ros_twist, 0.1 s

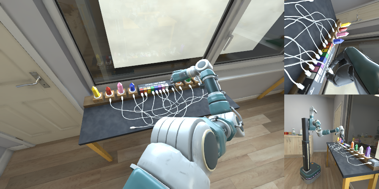R 203 -675 192, 37 -40 -84, 71 70 -2, 4, tips 15 34 124, 16 61 125, 7 45 63, -10 43 56, -22 42 51. Base. Head -58 48. Camera 92 -74 695, 36 -56 -75, -84 -54 0

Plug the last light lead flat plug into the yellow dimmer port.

twist: {linear: {x: 0.154, y: 0.151, z: -0.071}, angular: {x: 0.00, y: 0.00, z: 0.00}}
gripper: {position: 0.000}
thumb: {thumb_x: 0.000, thumb_y: 0.000, thumb_z: 0.000}
index: {index_x: 0.000, index_y: 0.000, index_z: 0.000}
middle: {middle_x: 0.000, middle_y: 0.000, middle_z: 0.000}
ring: {ring_x: 0.000, ring_y: 0.000, ring_z: 0.000}
little: {little_x: 0.000, little_y: 0.000, little_z: 0.000}
cmd_vel: {linear: {x: 0.000, y: 0.000}, angular: {z: 0.00}}
head: {pan: 0.00, tilt: 0.00}
